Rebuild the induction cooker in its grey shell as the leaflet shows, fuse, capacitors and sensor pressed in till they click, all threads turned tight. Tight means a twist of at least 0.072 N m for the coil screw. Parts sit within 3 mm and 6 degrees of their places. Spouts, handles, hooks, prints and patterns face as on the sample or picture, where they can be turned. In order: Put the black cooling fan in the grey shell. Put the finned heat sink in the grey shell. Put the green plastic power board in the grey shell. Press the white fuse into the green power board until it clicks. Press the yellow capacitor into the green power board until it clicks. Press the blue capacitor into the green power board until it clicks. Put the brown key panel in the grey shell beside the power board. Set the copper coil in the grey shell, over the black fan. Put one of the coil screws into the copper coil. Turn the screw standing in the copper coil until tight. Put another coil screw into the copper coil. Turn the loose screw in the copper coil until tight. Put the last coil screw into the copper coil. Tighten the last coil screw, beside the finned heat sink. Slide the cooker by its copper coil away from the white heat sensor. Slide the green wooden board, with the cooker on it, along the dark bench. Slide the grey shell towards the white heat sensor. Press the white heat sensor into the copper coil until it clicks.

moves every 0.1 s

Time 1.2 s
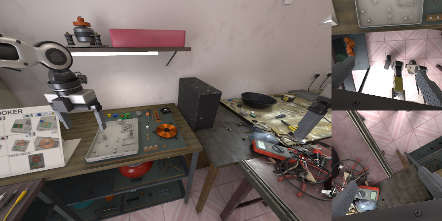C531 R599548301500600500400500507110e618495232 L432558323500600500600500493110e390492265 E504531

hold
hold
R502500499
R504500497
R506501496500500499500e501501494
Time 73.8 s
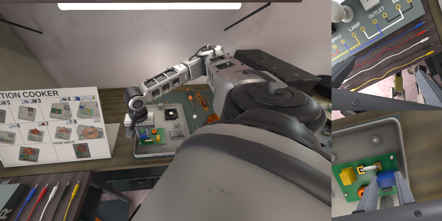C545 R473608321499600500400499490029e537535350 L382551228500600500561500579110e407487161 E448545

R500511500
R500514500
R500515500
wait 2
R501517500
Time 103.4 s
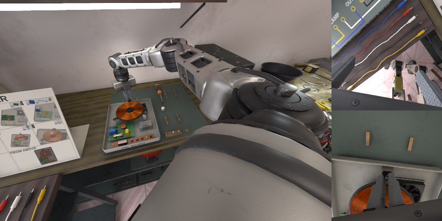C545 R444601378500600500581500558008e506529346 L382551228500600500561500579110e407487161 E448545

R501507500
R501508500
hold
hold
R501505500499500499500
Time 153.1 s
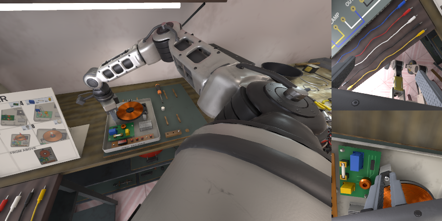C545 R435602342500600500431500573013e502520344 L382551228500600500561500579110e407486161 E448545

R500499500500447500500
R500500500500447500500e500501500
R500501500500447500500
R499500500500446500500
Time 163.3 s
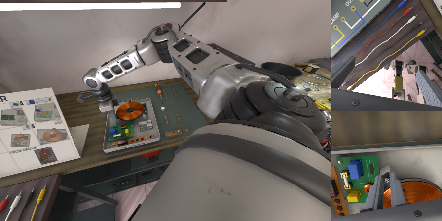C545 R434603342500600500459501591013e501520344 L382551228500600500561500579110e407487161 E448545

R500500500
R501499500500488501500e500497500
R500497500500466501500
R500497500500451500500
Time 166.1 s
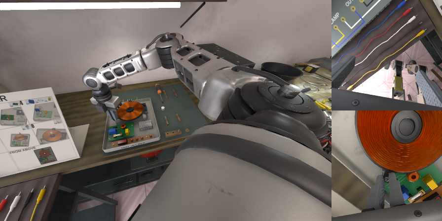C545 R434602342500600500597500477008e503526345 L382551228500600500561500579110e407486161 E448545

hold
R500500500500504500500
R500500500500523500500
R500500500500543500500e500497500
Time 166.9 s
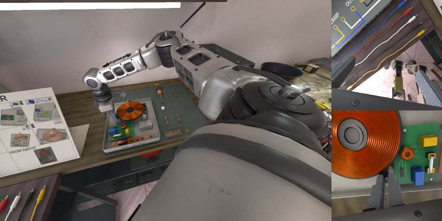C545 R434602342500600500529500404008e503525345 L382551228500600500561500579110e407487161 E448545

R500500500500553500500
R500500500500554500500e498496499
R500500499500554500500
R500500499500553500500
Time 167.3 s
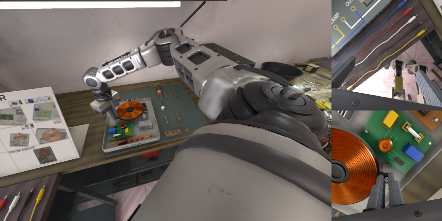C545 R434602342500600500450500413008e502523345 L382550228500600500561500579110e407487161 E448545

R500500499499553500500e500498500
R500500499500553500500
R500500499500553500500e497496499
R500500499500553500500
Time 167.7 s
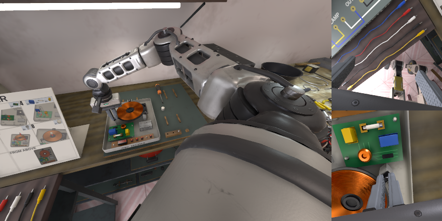C545 R434603342500600500403500476008e502523344 L382551228500600500561500579110e407487161 E448545

R500500499500553500500
R499500499499554500500e499496499
R499500499499554500500
R499500499500554500500
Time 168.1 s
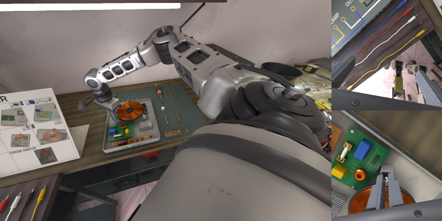C545 R435603342500600500416500554008e501522344 L382551228500600500561500579110e407487161 E448545

R499500499500553500500e497494498
R499500499500549500505
R499500499500531500500
R499500499500511500500
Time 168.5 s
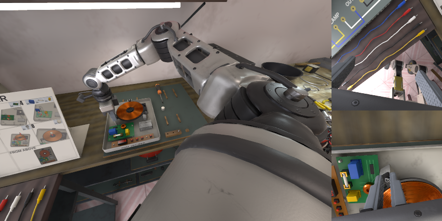C545 R434603342500600500459500591013e501519344 L382551228500600500561500579110e407487161 E448545

hold
R500500501500496500500
R500498500500477500500
R500496500500457500500
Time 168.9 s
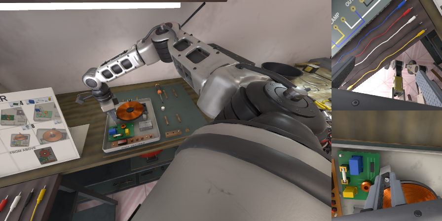C545 R434602342500600500439500579013e501520344 L382551228500600500561500579110e407487161 E448545

R500498500500449501500e502501501
R500499500500447500500
R500499500500447500500
R500500500500447500500
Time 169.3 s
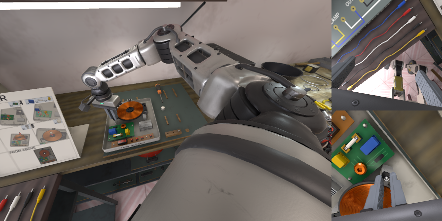C545 R434601342500600500401500511013e502521344 L382551228500600500561500579110e407487161 E448545

R500501501500446500500e502503501
R500501500500446500500
R500500500500447500500e500500500
R501500500500447500500
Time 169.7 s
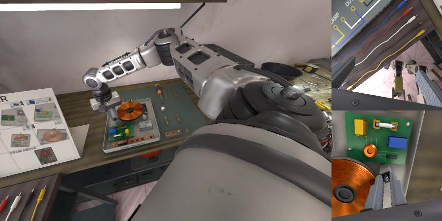C545 R434602342500600500424500435013e502523345 L382552228500600500561500579110e407487161 E448545

R500499500500447500500
R500500500500447500500
R500500500500447500500e499502500
R500500500500446500500
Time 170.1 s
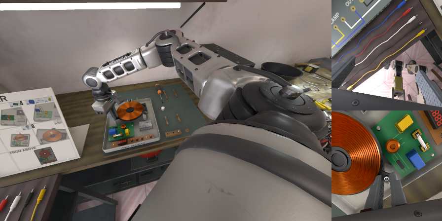C545 R434601342500600500494500400013e503524345 L382551228500600500561500579110e407487161 E448545

R499500500500446500500
R500500500500447500500e500501500
R500500500500447500500
R500500500500447500500
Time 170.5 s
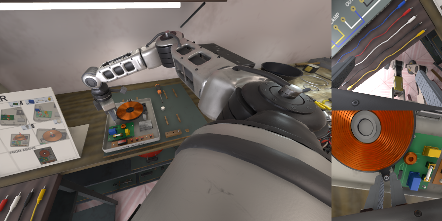C545 R434601342500600500568500427013e503525345 L382551228500600500561500579110e407487161 E448545

R500503500500447500500e501501500
R500504500500450500500
R500502500500469500500
R500501500500489500500
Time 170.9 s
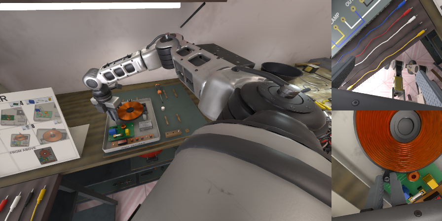C545 R434603342500600500597500476013e503526345 L382551228500600500561500579110e407487161 E448545

hold
hold
R500500500500500500497
hold
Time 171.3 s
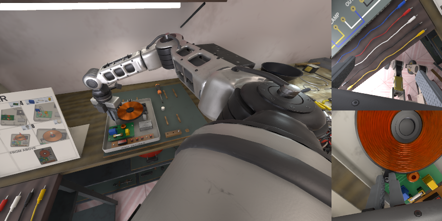C545 R434603342500600500597500477009e503526345 L382551228500600500561500579110e407487161 E448545

R500500500500501500497
hold
R500500500500504500500
R500500500500522500500
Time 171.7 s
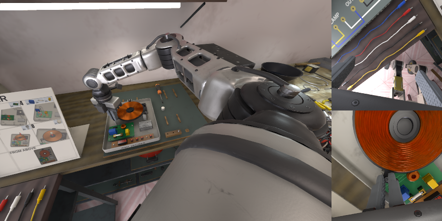C545 R434603342500600500595500470008e503526345 L382551228500600500561500579110e407487161 E448545

R500500500500542500500e501498500
R500500500500551500500
R500500500500553500500e498496499
R500500500500554500500
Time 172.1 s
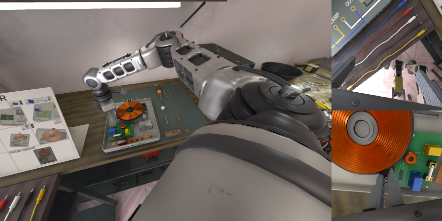C545 R434602342500600500548500412008e503524345 L382550227500600500561500579110e407486161 E448545

R500500500500554500500
R500500500500553500500
R500500500500553500500e500496500
R500500499500553500500
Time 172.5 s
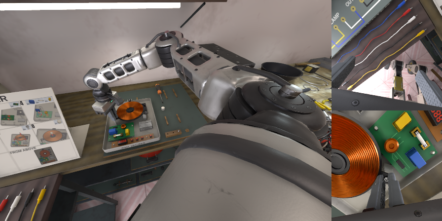C545 R434603342500600500479500402008e503525345 L382551228500600500561500579110e407487161 E448545

R500500499500553500500e498495499
R500500499500554499500
R500500499500554499500
R500500499500553500500e498496499
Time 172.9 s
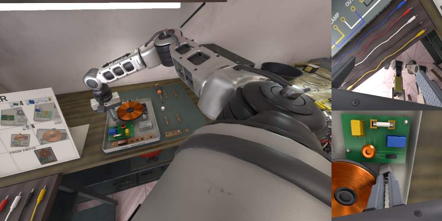C545 R434603342500600500415500448008e502524345 L382551228500600500561500579110e407487161 E448545

R500500499500553500500
R500500499499554500500
R500500499499555500500e499495499
R499500499500554500500
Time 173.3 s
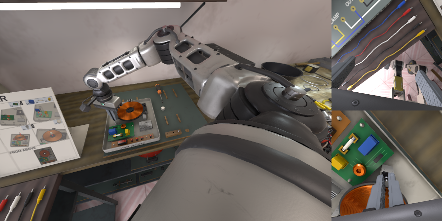C545 R435603342500600500403500526008e502521344 L382551228500600500561500579110e407487161 E448545

R499500499500554500500
R499500499500554500500
R499500499500550500505e496495498
R499500499500531500500
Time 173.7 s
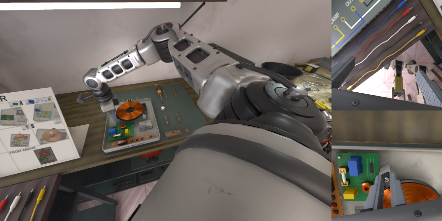C545 R434603342500600500450500587013e501520344 L382551228500600500561500579110e407487161 E448545

R499499500500508500500
R500498501500480500500
R501496501500457500500
R501497500500448500500
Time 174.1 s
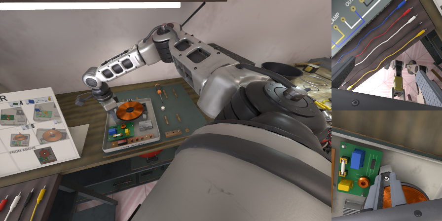C545 R434601342500600500424500565013e501520344 L382551228500600500561500579110e407487161 E448545

R500499500500447500500e501503501
R500500500500447500500
R500500500500447500500e499501500
R500501500500447500500
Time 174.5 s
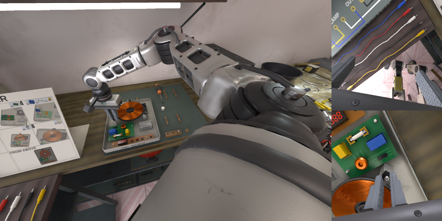C545 R434602342500600500400500491013e502522344 L382551228500600500561500579110e407487161 E448545

R499500500500446500500
R500500500500446500500
R500500500500447500500e500500500
R500500500500447500500
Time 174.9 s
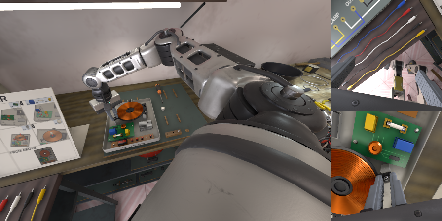C545 R434602342500600500438500421013e502523345 L382551228500600500561500579110e407487161 E448545

R500500500500447500500
R501500500500447500500
R500500500500446500500e501500500
R500500500500446500500
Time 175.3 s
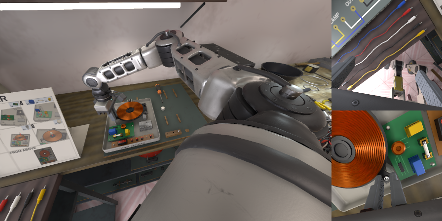C545 R434602342500600500515500401013e503524345 L382551228500600500561500579110e407487161 E448545

R499500500500447500500
R500500500500447500500
R500501500500447500500e500502500
R500502500500447500500
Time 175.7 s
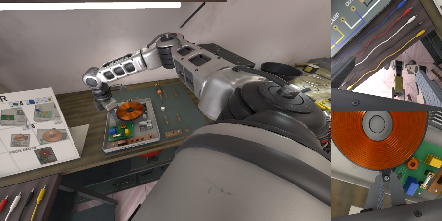C545 R434602342500600500581500442013e503526345 L382551228500600500561500579110e407487161 E448545

R500504500500450500500e501502500
R500503500500469500500
R500501500500489500500
hold
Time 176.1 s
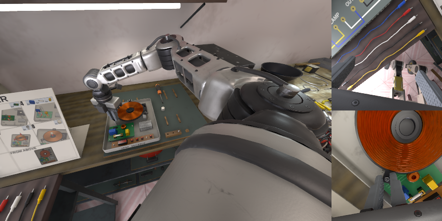C545 R434603342500600500597500477013e503527345 L382552228500600500561500579110e407487161 E448545

hold
R500500500500501500496
hold
R500500500500500500497
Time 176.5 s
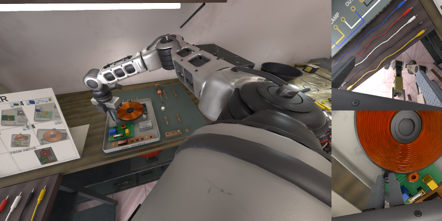C545 R434603342500600500597500476008e503527345 L382552228500600500561500579110e407487161 E448545

hold
R500500500500504500500
R500500500500522500500
R500500500500542500500e499497500 Le501500500
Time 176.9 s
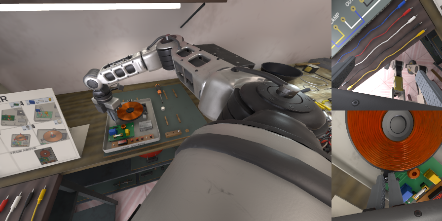C545 R434603342500600500589500455008e503527345 L382551228500600500561500579110e407487161 E448545

R500500500500552500500
R500500500500554500500
R500500500500554500500e498496499
R500500500500554500500
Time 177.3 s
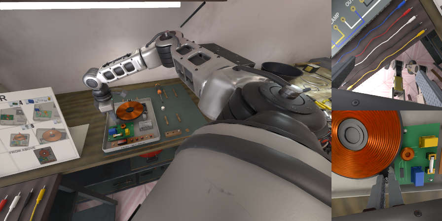C545 R434602342500600500530500405008e503524345 L382550228500600500561500579110e407486161 E448545

R500500500499554500500
R500500500500555500500
R500500499500555500500e497495499
R500500499500554500500
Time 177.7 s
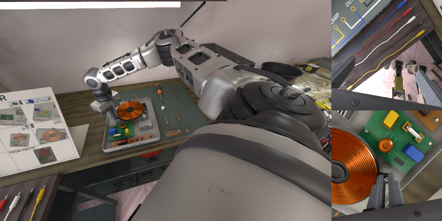C545 R434602342500600500460500409008e503524345 L382550228500600500561500579110e407486161 E448545

R500500499499553500500
R500500499499553500500
R500500499500554500500e498495499
R500500499500554500500
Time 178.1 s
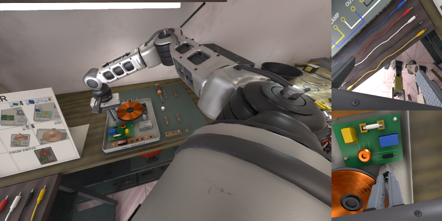C545 R434603342500600500403500476008e502523345 L382551228500600500561500579110e407487161 E448545

R500500499499554500500
R500500499499554500500e498496499
R499500499500554500500
R499500499500554500500
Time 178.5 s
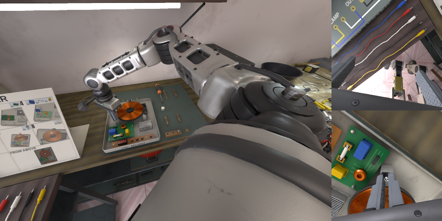C545 R435603342500600500416500554008e502522344 L382551228500600500561500579110e407487161 E448545

R499500499500553500500
R499500499500550500505e499497499
R499500499500532500500
R500499500500508500500
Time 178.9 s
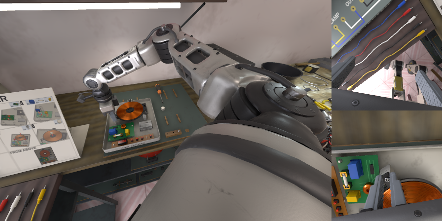C545 R434603342500600500458500591013e501521344 L382551228500600500561500579110e407487161 E448545

R500498501500477500500
R500496501500453500500e500499500
R500497500500443500500e500499500
R500499500500442500500
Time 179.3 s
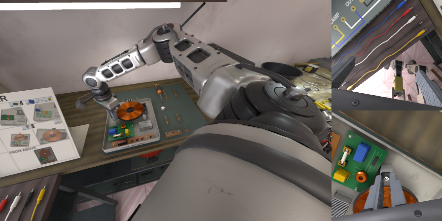C545 R434601342500600500410500543013e502520344 L382551228500600500561500579110e407487161 E448545

R501501500500442500500
R500500500500442500500e501505501
R500500500500441500500
R500500500500441500500e500501500
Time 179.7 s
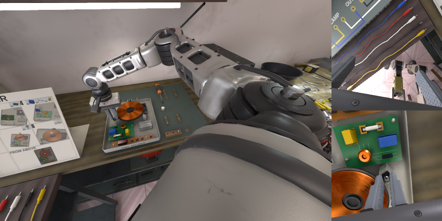C545 R434602342500600500405500468013e502523345 L382551228500600500561500579110e407486161 E448545

R500500500500442500500
R499499500500442500500
R500500500500441500500e502504501
R501501500500441500500
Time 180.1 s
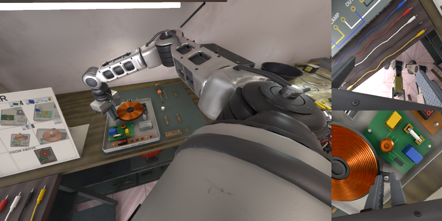C545 R434602342500600500476500403013e503524345 L382551228500600500561500579110e407487161 E448545

R500500500500442500500e500500500
R500501500500446500500
R500502500500466500500
R500504500500488500500
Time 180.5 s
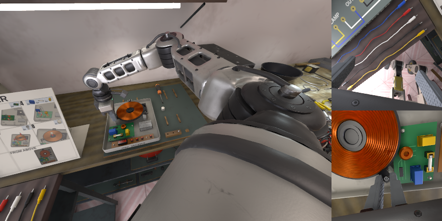C545 R435602342500600500536500407013e503525345 L382551228500600500561500579110e407487161 E448545

hold
R500501500
hold
hold
R500500500500500500496
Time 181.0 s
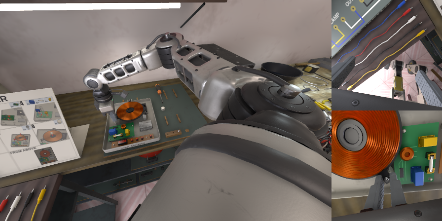C545 R434603342500600500538500408010e503526345 L382551228500600500561500579110e407487161 E448545

hold
R500500500500500500497
hold
R500500500500504500500
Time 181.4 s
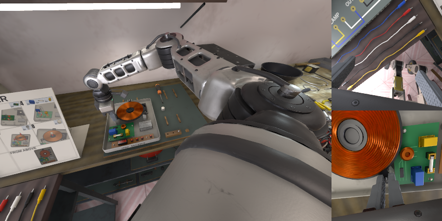C545 R434603342500600500538500408008e503526345 L382551228500600500561500579110e407487161 E448545

R500500500500525500500
R500500500500547500500e498496499
R500500500500556500500
R500500500500558500500
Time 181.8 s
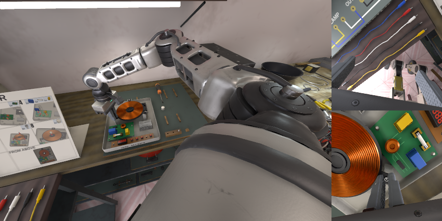C545 R434602342500600500471500404008e503524345 L382550228500600500561500579110e407486161 E448545

R500500500500559500500e497496499
R500500500500559500500
R500500500500560500500
R500500500499560500500e498496499
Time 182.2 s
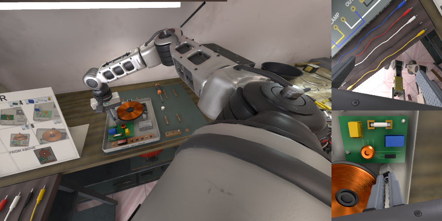C545 R434602342500600500407500462008e502523345 L382551228500600500561500579110e407486161 E448545

R500500499499560500500
R499500500500560500500
R499500499500560500500
R499500499500560500500e498496499
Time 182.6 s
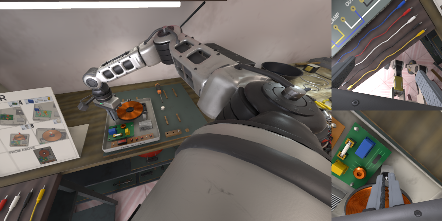C545 R434602342500600500412500548008e502522344 L382550228500600500561500579110e407486161 E448545

R499500499500560500500
R499500500500556500505
R499500501500535500500e500496499
R500500501500513500500
